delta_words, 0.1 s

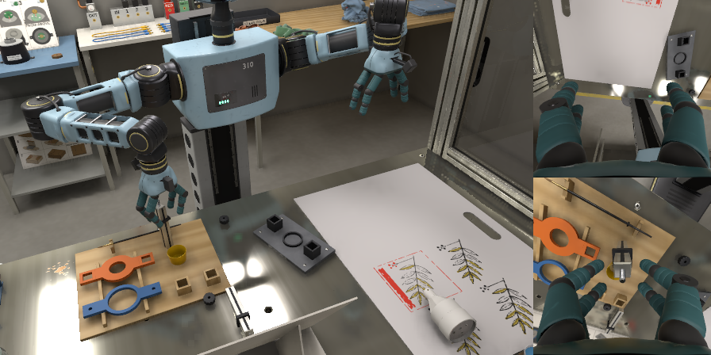R -275 664 814, 0 100 0, 65 0 76, 46, tips 19 -31 131, 19 31 131, -19 31 131, -19 -31 131. L 260 457 972, 0 100 0, -87 0 -49, 112, tips 19 66 131, 19 -66 131, -19 -66 131, -19 66 131. Base. Camera 794, -2 57 82, 100 4 0

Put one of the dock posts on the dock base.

R right 0 close 22t500512500i500489500m500489500r500511500 L right 0 B500500500
